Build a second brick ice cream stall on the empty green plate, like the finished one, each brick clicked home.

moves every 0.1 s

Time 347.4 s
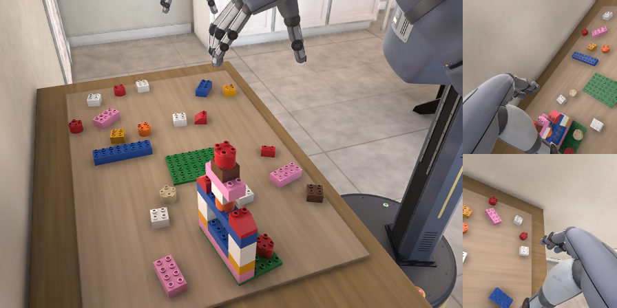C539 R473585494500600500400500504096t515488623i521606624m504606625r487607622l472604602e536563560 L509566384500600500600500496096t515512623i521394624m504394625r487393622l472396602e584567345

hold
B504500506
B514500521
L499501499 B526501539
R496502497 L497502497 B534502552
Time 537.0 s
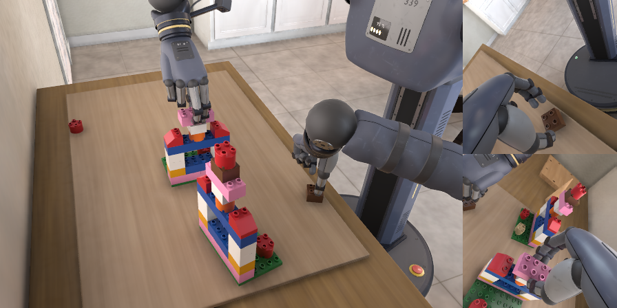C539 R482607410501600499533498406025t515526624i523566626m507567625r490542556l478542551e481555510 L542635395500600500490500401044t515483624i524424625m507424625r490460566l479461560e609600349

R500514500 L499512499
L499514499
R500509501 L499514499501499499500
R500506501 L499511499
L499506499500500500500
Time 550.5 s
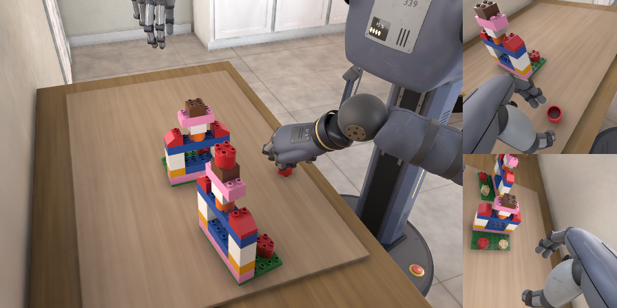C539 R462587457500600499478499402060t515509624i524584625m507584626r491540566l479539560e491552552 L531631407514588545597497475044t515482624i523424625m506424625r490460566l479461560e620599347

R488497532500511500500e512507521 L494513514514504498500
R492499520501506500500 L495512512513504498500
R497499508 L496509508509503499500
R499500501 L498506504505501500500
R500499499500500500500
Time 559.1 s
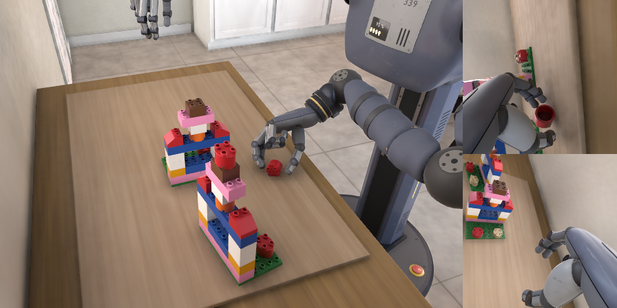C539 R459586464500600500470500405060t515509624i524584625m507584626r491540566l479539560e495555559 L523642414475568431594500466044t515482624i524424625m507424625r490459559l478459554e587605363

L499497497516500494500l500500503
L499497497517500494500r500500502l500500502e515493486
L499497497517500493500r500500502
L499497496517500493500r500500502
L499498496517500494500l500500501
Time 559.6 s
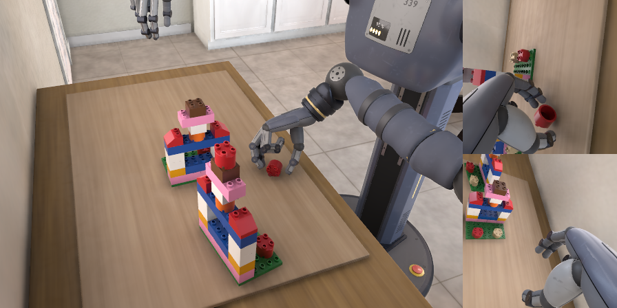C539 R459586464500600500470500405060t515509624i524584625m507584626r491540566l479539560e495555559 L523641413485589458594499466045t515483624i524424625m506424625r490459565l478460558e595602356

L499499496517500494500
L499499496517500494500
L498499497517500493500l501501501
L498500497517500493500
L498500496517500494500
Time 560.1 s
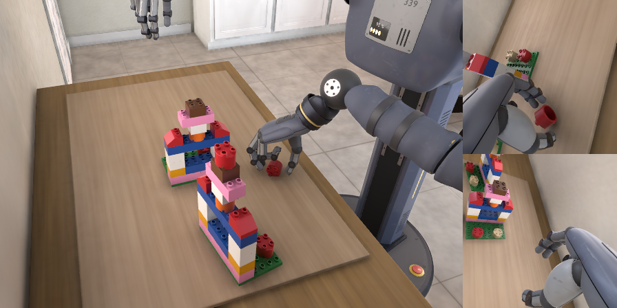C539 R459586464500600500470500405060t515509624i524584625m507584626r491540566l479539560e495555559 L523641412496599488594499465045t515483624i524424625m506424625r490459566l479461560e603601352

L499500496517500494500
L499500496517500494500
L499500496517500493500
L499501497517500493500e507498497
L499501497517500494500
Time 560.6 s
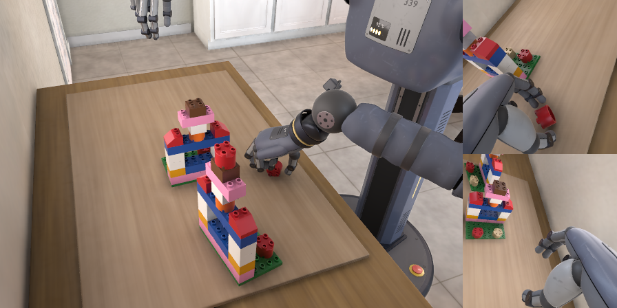C539 R459586464500600500470500405060t515509624i524584625m507584626r491540566l479539560e495555559 L522641412508598520594500465045t515483624i524424625m506424625r490459566l479461560e608600350

L499501496517500494500
L499502496517500493500
L499502497517500493500
L499502498517500493500
L499502497516500494500
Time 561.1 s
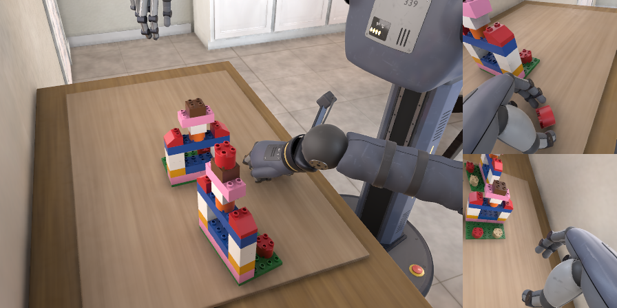C539 R459586464500600500470500405060t515509624i524584625m507584626r491540566l479539560e495555559 L522642411519585549594500465045t515483624i524424625m506424625r490459566l479461560e610604351

L499502497516500494500
L499502498515500495500
L499502499512500496500
L500501499508500497500
L500500499
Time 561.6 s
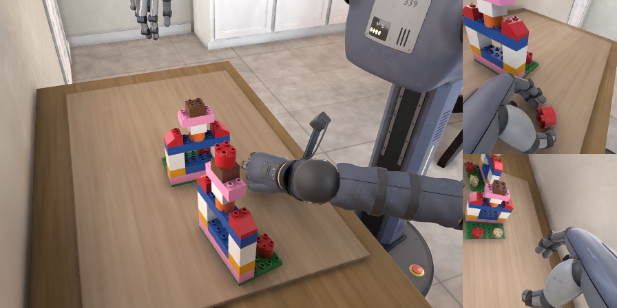C539 R459586464500600500470500405060t515509624i524584625m507584626r491540566l479539560e495555559 L522642410525569568594500466045t515483624i524424625m506424625r490459566l479461560e610610354

L500501500501500499500
hold
hold
hold
L501500500t500495500i500505500m500505500
L502500501500501500500
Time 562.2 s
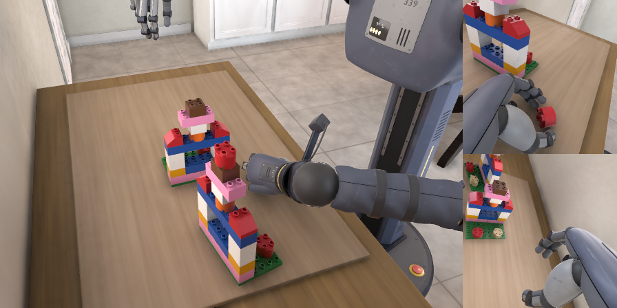C539 R459586464500600500470500405060t515509624i524584625m507584626r491540566l479539560e495555559 L522642410525568569594500465043t516482624i524425625m506425625r490459566l479461560e610610354

Lt499495500i500505500m500505500
Lt499496500i500505500m500505500
Lt500496500i500505500m500505500
Lt500496500i500505500m500505500
Lt500495500i500505500m500505500
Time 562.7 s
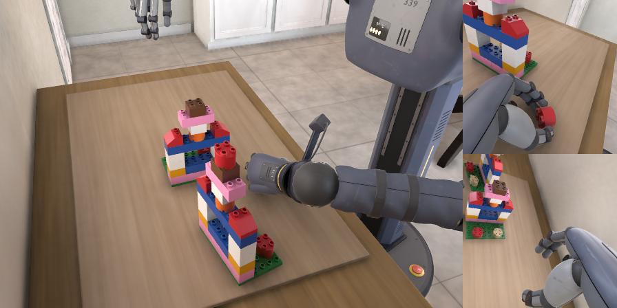C539 R459586464500600500470500405060t515509624i524584625m507584626r491540566l479539560e495555559 L522642410526568569594500465029t515476625i524433626m506433626r490459566l479461560e610610354

L500499500t500499500i500501500m500501500
L500497500497500501500t501485496i499507498m500506497r500500499l500500498
L501494501494500503500t503471490i498513495m499513494r500500497l500500497
L501493501489500505500t504462484i497518493m499518492l501500497
L501493501486500506500i498518493r500500497l501499497
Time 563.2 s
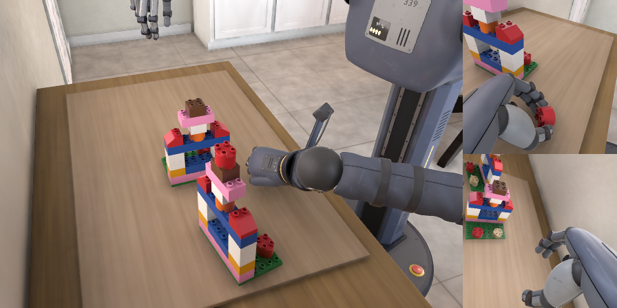C539 R459586464500600500470500405060t515509624i524584625m507584626r491540566l479539560e495555559 L522640410522577560594500465024t515473624i523434625m506434625r490460563l479461557e610607353

L501494502484500506500i498520493m500519492r500500497
L501495503483500506500l500500498
L501496503483500507500r500500497l500500498e497484493
L502497503483500507500
L502498503483500507500r500499497l500499498
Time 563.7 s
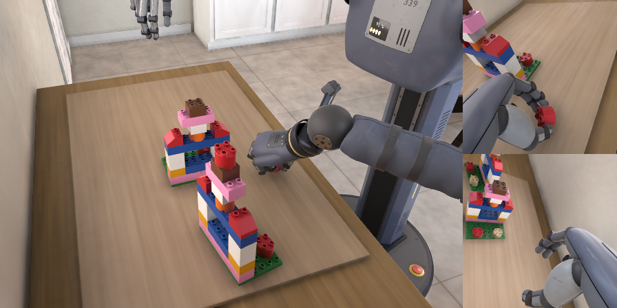C539 R459586464500600500470500405060t515509624i524584625m507584626r491540566l479539560e495555559 L522639411512594533594500465024t514473624i525434625m507434625r490460559l479460554e609600349

L501498503483500506500
L501498503483500506500
L501499503483500507500t506464484r499499498l500499499
L501500503483500507500
L501500503483500507500
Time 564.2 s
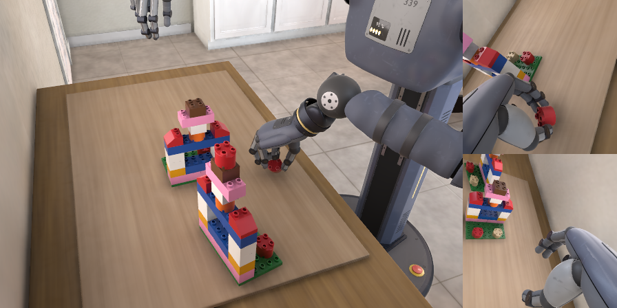C539 R459586464500600500470500405060t515509624i524584625m507584626r491540566l479539560e495555559 L523639411501600501594500465024t515473624i525434625m507434625r490458556l478459552e606597349

L501500503483500507500
L501500503483500507500
L502501503483500506500
L502502503483500506500
L501503503483500507500
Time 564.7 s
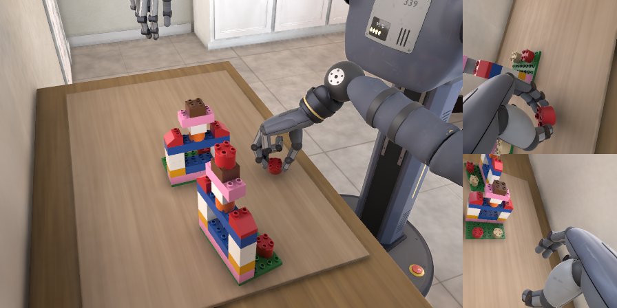C539 R459586464500600500470500405060t515509624i524584625m507584626r491540566l479539560e495555559 L523639412489595470594500465024t515473624i525434625m507434625r490458556l478459552e599598352

L501503503484500507500
L501504503484500506500
L501504503485501506500e485502509
L501503502488500505500
L501502501492500503500
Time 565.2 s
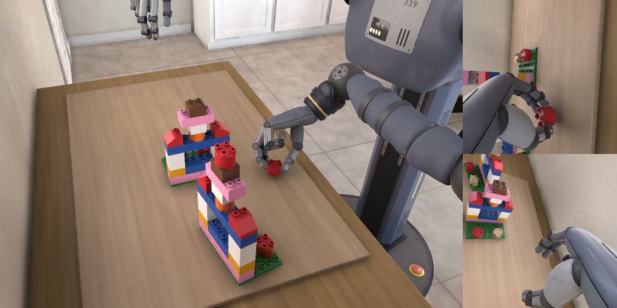C539 R459586464500600500470500405060t515509624i524584625m507584626r491540566l479539560e495555559 L523640412480582447594500465024t515473624i525434625m507434625r490458556l478459552e591600356

L501502501495500502500
L501503501496500501500
L500502501496500501500
L500502501496500502500
L500502501495500502500
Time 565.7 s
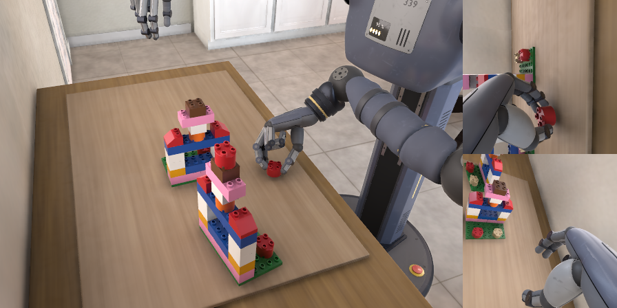C539 R459586464500600500470500405060t515509624i524584625m507584626r491540566l479539560e495555559 L523641412477578441593500464024t515473624i525434625m507434625r490458556l478459552e589601358

L501502500496500502500t506464485m498519491r500499499l500499499
L501503500496500501500
L501504500497500501500
L500503500498500501500
hold
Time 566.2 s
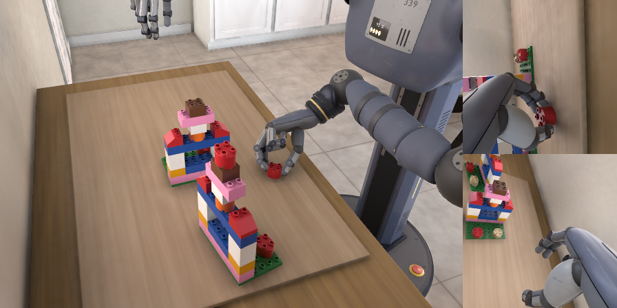C539 R459586464500600500470500405060t515509624i524584625m507584626r491540566l479539560e495555559 L523642412475573436593500464024t516473624i525434625m507435625r490457556l478458551e588602360

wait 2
L500501500t502480494i498510497m499510496
Lt500499500i500500501m500501500
Lt500501500i500498500m500499500
Lt500502500i500497500m500497500
Lt501502500i501495500m500496500
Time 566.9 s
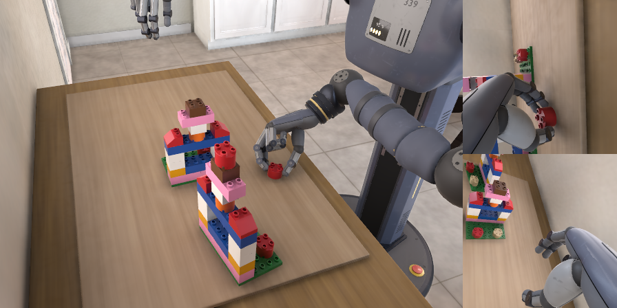C539 R459586464500600500470500405060t515509624i524584625m507584626r491540566l479539560e495555559 L523643413475573436593500464029t516477625i524434625m506433625r490457556l478458551e588602360

L500500500t500506499i500491500m500492500r500501502l500501501
L500499500503498499500t500508499i500487500m500492500r500502506l501503503
L499499499506497497500t499505500i500487500r500501504l501502506
L499499498509496496500t499501500i499495500r500501503l501502505
L499499498511494496500i500502500r500501505l500500502
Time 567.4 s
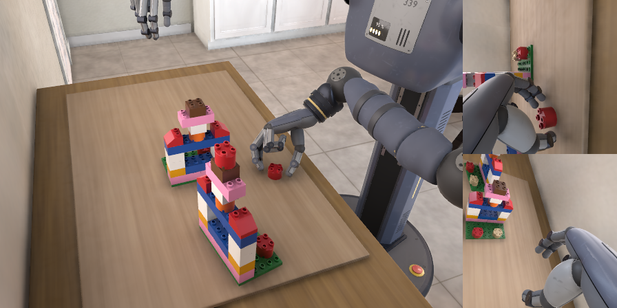C539 R459586464500600500470500405060t515509624i524584625m507584626r491540566l479539560e495555559 L523643412481579442595500468047t515484624i524420625m506424625r490459560l479460556e589602359

L499499498513493496500l500500502
L499499498514493496500r500500504
L499498498515493496500e508499495
L499499498515493497500l500500502
L499499497515493497500
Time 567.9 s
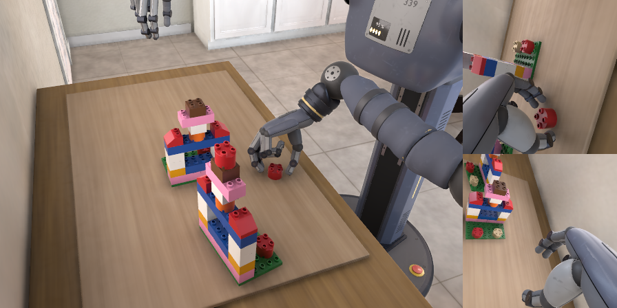C539 R459586464500600500470500405060t515509624i524584625m507584626r491540566l479539560e495555559 L523642412493592463598500481045t515483624i524423625m506424625r490460566l478461558e593603357

L499499497515493497500l501500501
L499499497515492498500
L500500497514493499500
L500501497514493499500
L500500497513494499500
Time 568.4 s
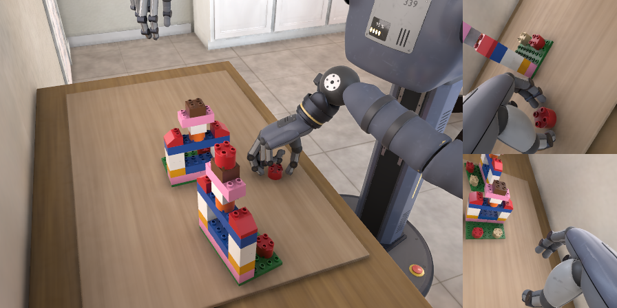C539 R459586464500600500470500405060t515509624i524584625m507584626r491540566l479539560e495555559 L523643412499599489600500494045t515483624i524423625m506424625r490460566l479461559e600606355

L500500498510495499500
L500500499507497500500
hold
L500500500501499500500
hold
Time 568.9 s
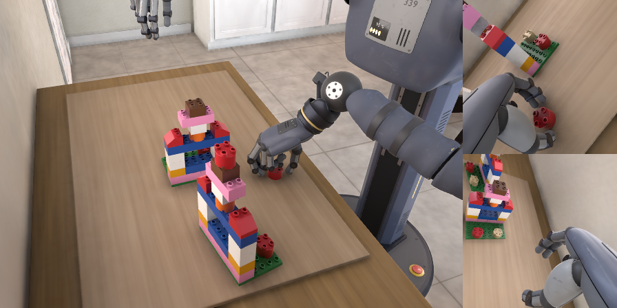C539 R459586464500600500470500405060t515509624i524584625m507584626r491540566l479539560e495555559 L523643412500600500600500499045t515483624i524423625m506424625r490460566l479461559e604607354

hold
hold
L501500499500507500500t500495500i499504500m500505500
L502500499500512500500
L501500499500511500500i500504500m500505500
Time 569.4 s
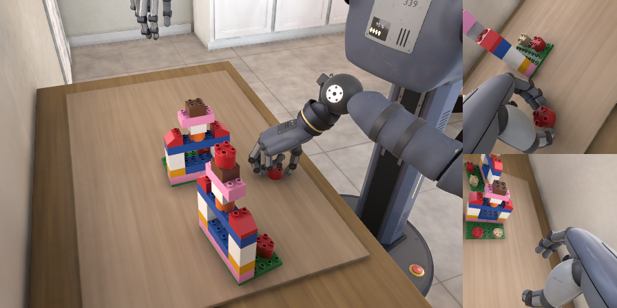C539 R459586464500600500470500405060t515509624i524584625m507584626r491540566l479539560e495555559 L523643411500600500599500489037t515479624i523427625m506428625r490460566l479461559e605606353

L501500500500508500500t500497500i500504500m500505500
Lt500497500m500505500
L500500500500502500500t500497500i500503500m500505500
Lt500497500i500503500m500505500
L500498500t500501500i500503500m500505500
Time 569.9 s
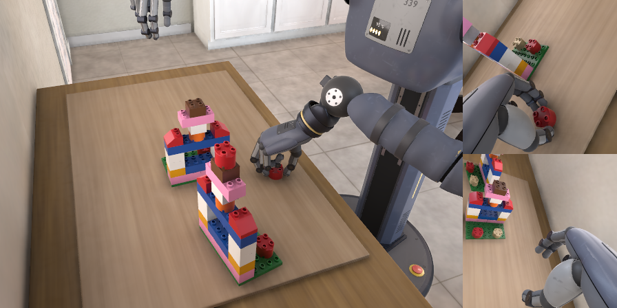C539 R459586464500600500470500405060t515509624i524584625m507584626r491540566l479539560e495555559 L523643411500600500599500483029t515477624i524432625m506434626r490460566l479461559e606605352

L500490500i500503501m500499500
L500479500i500503500m500499499e495489496
L500466500i500504500e491481494
L500457500500499500500i500505500
L496451501500498500500t500493499i500502499m500502499
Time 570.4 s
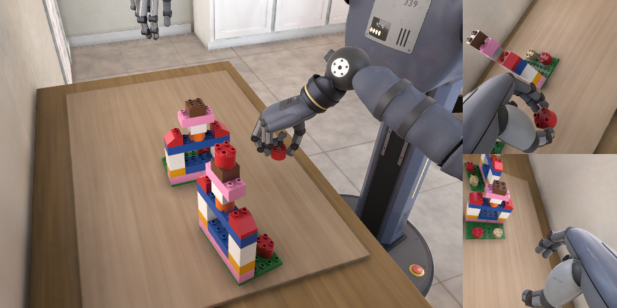C539 R459586464500600500470500405060t515509624i524584625m507584626r491540566l479539560e495555559 L523627411500600500599500484029t515479624i524436626m506434625r490460566l479461559e602598350

L490451500500496500500t501481496i499507498m500508498r500500498l500500498
L482453500500494499500t502477494i498509497m499510497r500500497
L476456500500491499500t502478493i498511496m499510496l501500497
L469460499500488500500t503476492i498513495m499512495r500500497
L464465499500487500500r500500497l501499498
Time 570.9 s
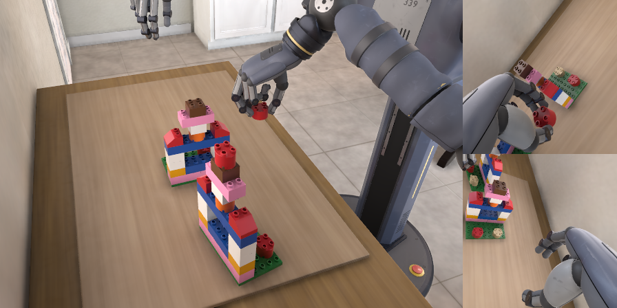C539 R459586464500600500470500405060t515509624i524584625m507584626r491540566l479539560e495555559 L510603411500600500600500500024t515474624i524435625m506436624r490460562l479460556e587585354

L460469500500485500500i498513496l500500498e466474519
L457473500500484501500m500511496r500500497l500500498e467474522
L456477499499484501500t502474492i498514496m500512495l500500498
L458482499499484500500t502471490i498516494m500513494r500499497l500499498
L465493499500486501500t503468488i497518494m500515493l500499498
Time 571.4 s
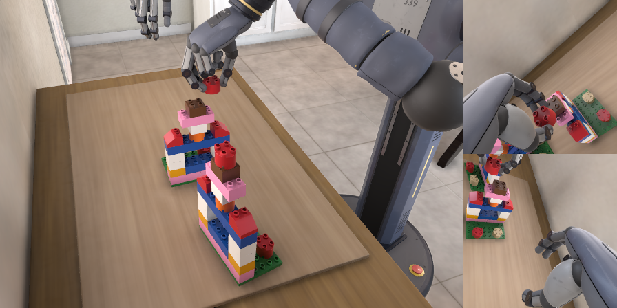C539 R459586464500600500470500405060t515509624i524584625m507584626r491540566l479539560e495555559 L490591410501600500597499526024t515474624i524435625m506436625r490460559l479460553e569572366

L474505499500490501500t503466486i497519493m500516492
L485512499500495501500m499516493r500499499l500499499
L495513499t503469488i498517494m499514494l500499499
L500509500t502477493i498513496m499511496r499499499
L500505500r499499499
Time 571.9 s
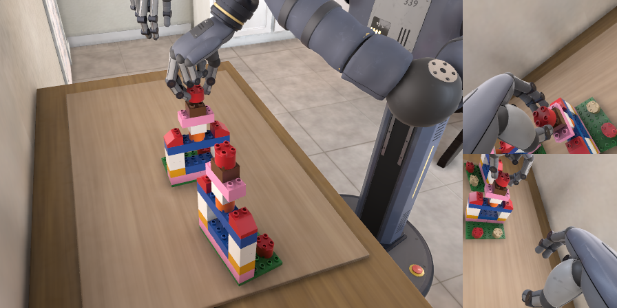C539 R459586464500600500470500404060t515509624i524584625m507584626r491540566l479539560e495555559 L482595410500600500594500535024t515474624i524435625m505436625r490458557l478458551e565573370

hold
Lr500499499
hold
L501500500500499500500
hold
hold
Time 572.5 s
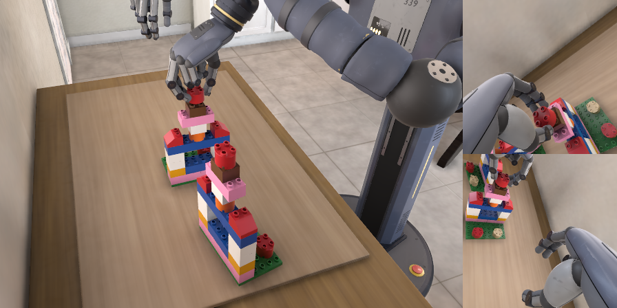C539 R459586464500600500470500405060t515509624i524584625m507584626r491540566l479539560e495555559 L482596410500600500593500536024t515475624i524436625m505436625r490457556l478458551e565573370

L500500501499502501500
L499501501498502501500
L500502500498501501500
L500502500
L500503500
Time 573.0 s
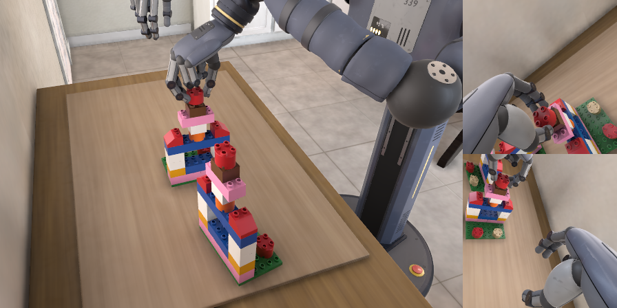C539 R459586464500600500470500405060t515509624i524584625m507584626r491540566l479539560e495555559 L482597410499600498594502534024t515475624i524436625m505436625r490457556l478458551e565574370

L500503500
L500505500
L500507500
L501511500t503472491i498515495m500512495
L500514499t503469489i497517494m500514494
